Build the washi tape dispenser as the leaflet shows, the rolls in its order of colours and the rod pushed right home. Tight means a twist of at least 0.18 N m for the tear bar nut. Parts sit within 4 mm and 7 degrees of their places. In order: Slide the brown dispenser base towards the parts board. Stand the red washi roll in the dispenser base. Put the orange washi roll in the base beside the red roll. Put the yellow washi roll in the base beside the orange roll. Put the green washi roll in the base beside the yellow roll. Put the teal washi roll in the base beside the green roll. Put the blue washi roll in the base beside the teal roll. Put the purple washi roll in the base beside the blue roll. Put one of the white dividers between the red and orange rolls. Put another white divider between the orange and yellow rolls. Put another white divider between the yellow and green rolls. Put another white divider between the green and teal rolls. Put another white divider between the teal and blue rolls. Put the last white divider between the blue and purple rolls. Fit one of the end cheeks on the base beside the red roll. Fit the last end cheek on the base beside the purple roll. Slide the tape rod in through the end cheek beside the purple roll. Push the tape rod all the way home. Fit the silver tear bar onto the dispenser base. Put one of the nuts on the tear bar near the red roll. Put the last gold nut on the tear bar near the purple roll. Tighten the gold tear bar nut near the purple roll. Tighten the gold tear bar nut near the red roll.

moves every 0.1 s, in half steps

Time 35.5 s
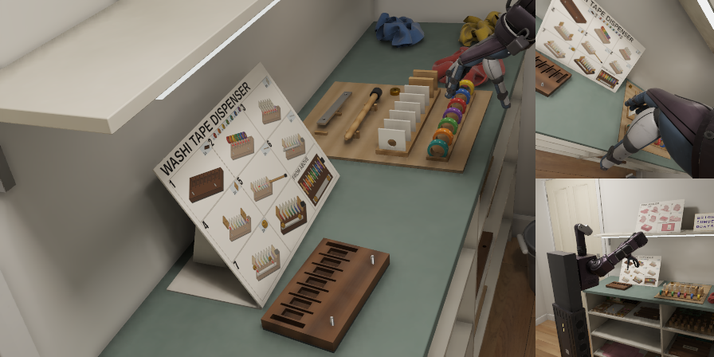C532 R573630500500600500425500566081t513490603i518589604m503590605r489590602l476588586e646567520

R499500498
Rm500499500
Ri498500500m500484499r500491501l500498501
Ri496500500m500463488r500464495l502480506
Ri496500500m501453468r502446473l505455497
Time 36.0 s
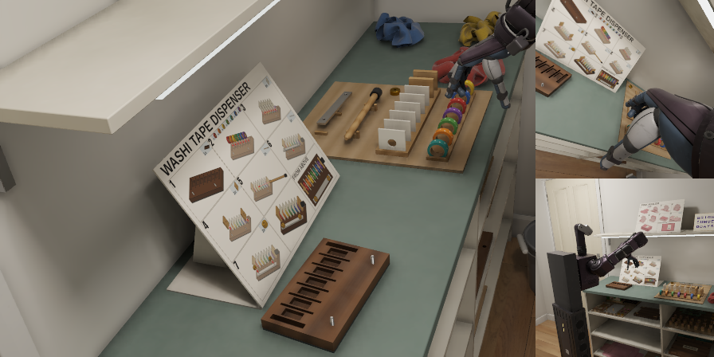C532 R573630500500600500425500566073t513490603i515589604m503562599r489565601l477575591e646567520

Ri497500500m502465463r502457456l506449473
Rl503468461
Rl502490471
Rm500499494l500500486
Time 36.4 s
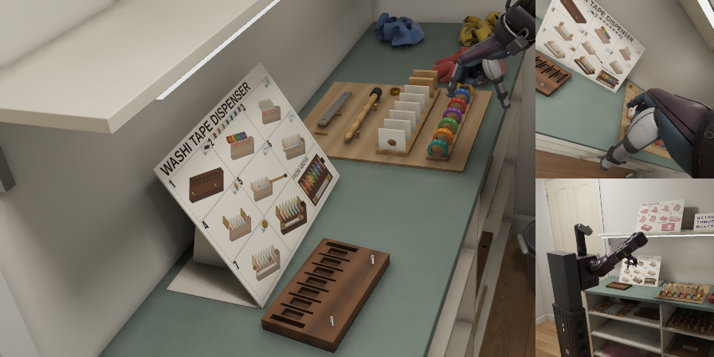C532 R573630500500600500425500566061t513489603i513589604m505536566r491533560l482533554e646567520

Rr500500496l501500495
Rm500500497r500501497 B502496505
Rr500501497 B506487519
B512475538
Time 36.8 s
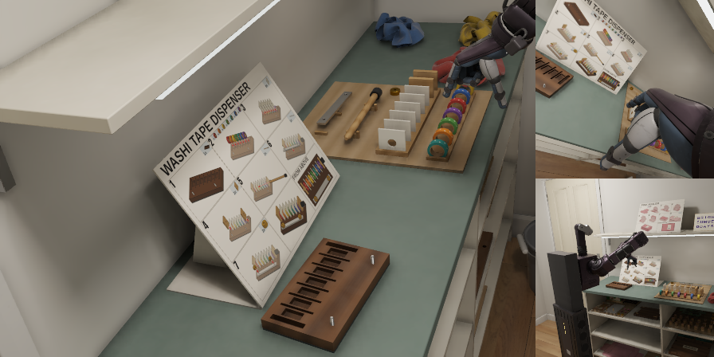C532 R571630500500600500422500563061t513489603i513589604m505536563r491534556l482533550e644567522

R500502506 B518465553
B521459560
B522458561
B520462557
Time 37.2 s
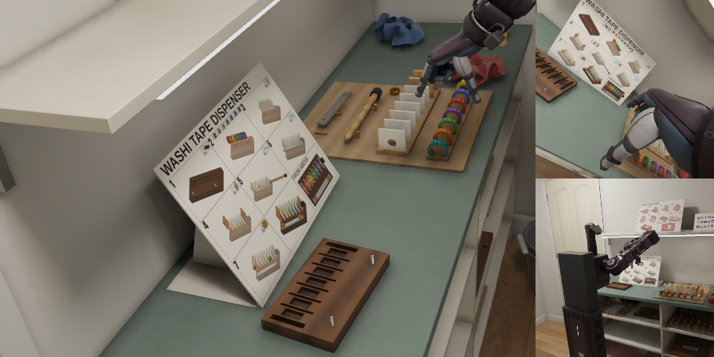C532 R560630506500600500412500548061t513489603i513589604m505536563r491534556l482533550e629567539

B516470546
B510480530
B504491514
B501491512
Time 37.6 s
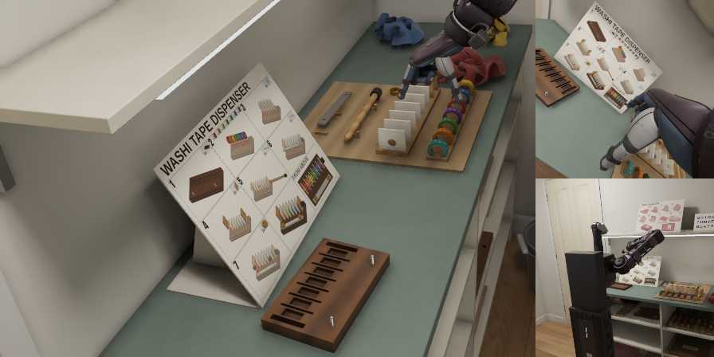C532 R555630507500600500409500541061t513489603i513589604m505536563r491534556l482533550e619567547

B502481526
B505467545
B508457558
B509452562
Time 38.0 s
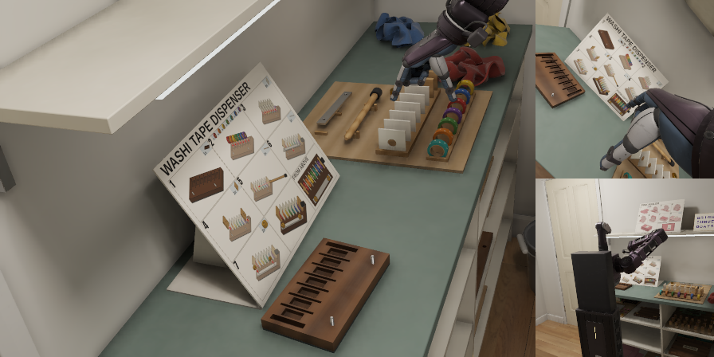C532 R551630508500600500404500527061t513489603i513589604m505536563r491534556l482533550e610567556

B508454560
B507460553
B505471540
B502484522
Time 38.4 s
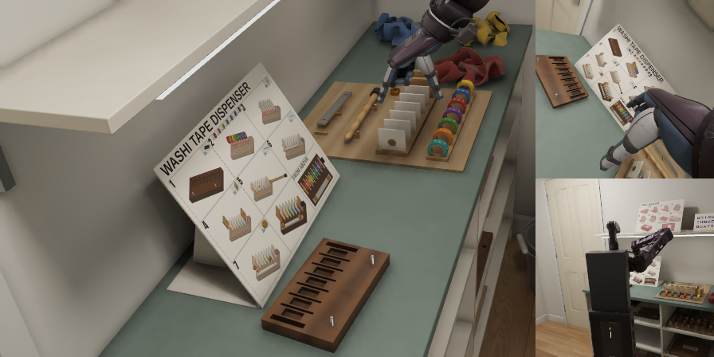C532 R546630509500600500401500513061t513489603i513589604m505536563r491534556l482533550e596567565

R502498492
hold
hold
hold
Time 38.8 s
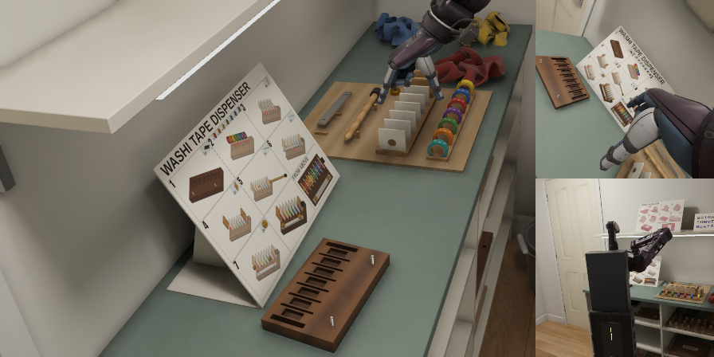C532 R546630508500600500401500513061t513489603i513589604m505536563r491534556l482533550e595567565

hold
hold
hold
hold
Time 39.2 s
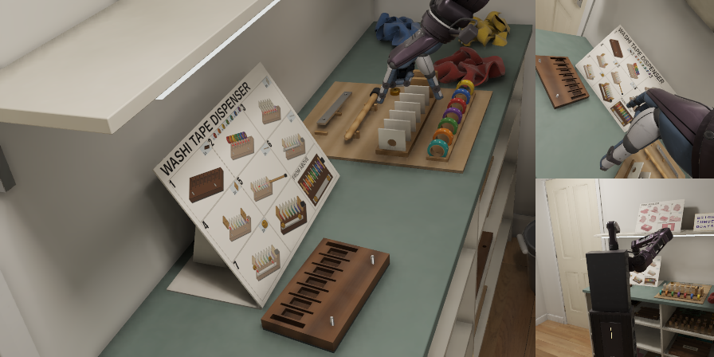C532 R546630508500600500401500513061t513489603i513589604m505536563r491534556l482533550e596567566

R499500496
R484504490500502502500
R460510477499506504500e466514479
R434518458496510507500e445528463
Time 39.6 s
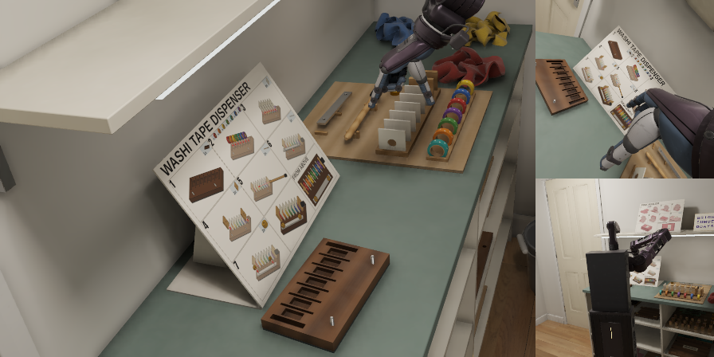C532 R540632505498600499401498516061t513489603i513589604m505536563r491534556l482533550e592568563

R415530439494512509500e428544444
R403544421489514512500e419562430
R403558405484518513500e416584418
R410572392481520512500e421600405
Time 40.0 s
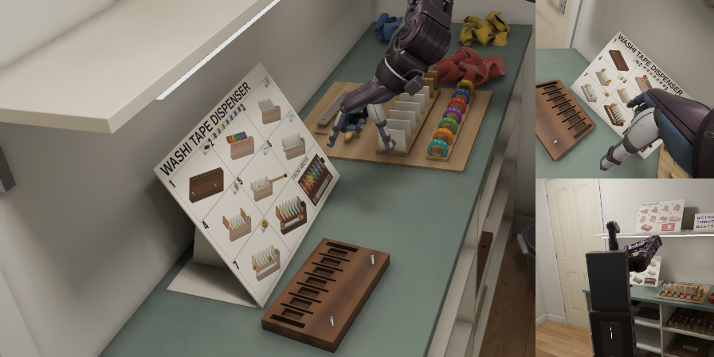C532 R519642488491599491404494528061t513489603i513589604m505536563r491534556l482533550e575581548

R426582386479522509500e435608399
R445588385478524507500e452614397
R467584396478524505500e472608408
R483576413481520501500
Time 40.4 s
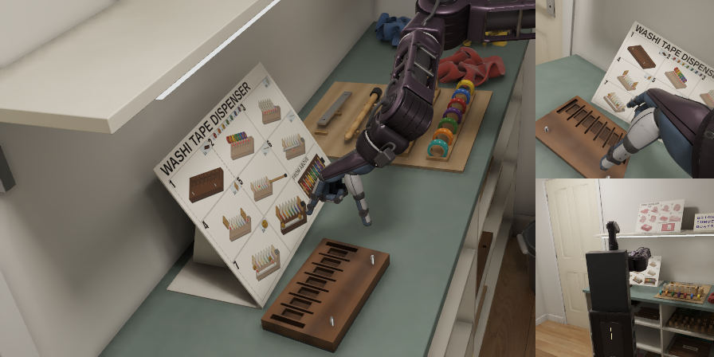C532 R508661464486596478410497544061t513489603i513589604m505536563r491534556l482533550e565604527

R494562434485518500500e499574440
R501542457489514501500e502554459
R504522478e502528478
R502506492
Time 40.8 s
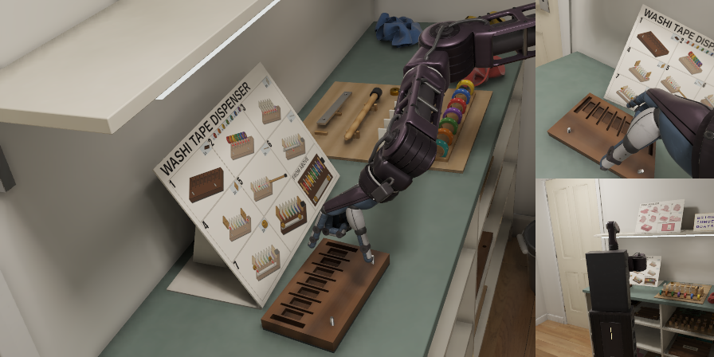C532 R508668456484595473414500551061t513489603i513589604m505536563r491534556l482533550e564616517

hold
R502500500500500500500
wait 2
R502498499
hold
R503498497
hold
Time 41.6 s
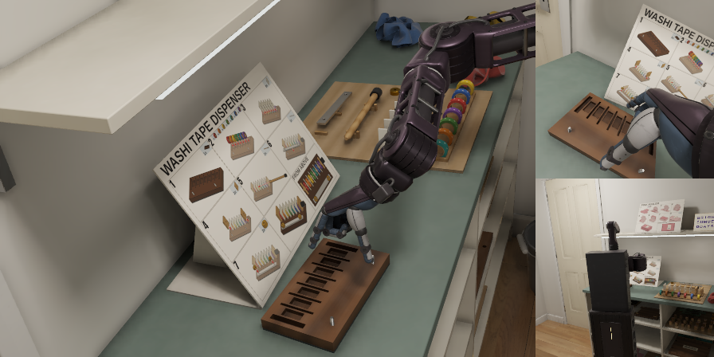C532 R508668456484595473414500551061t513489603i513589604m505536563r491534556l482533550e564616517

R502498499
hold
Rt500503501i500498501
Rt500511503i500490503m500500499r500500499l500500499
R502498500t500502501i500498501m500501500r501500500
Rm500501500r501500500
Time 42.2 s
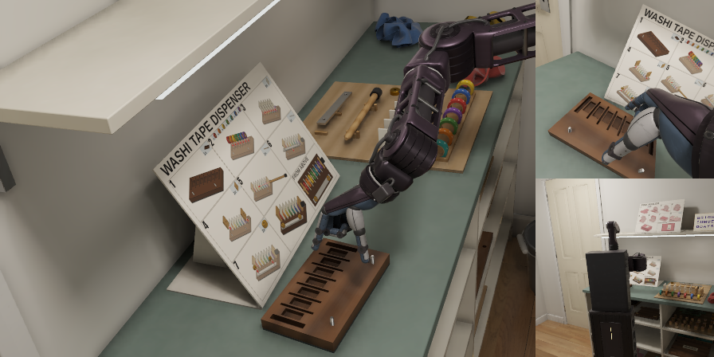C532 R508668456484595473414500551051t513496605i513583606m505537562r492534555l482533550e564616517

Rm500500501r500500501
Rr499500500
Rl500500501
Rm500500499
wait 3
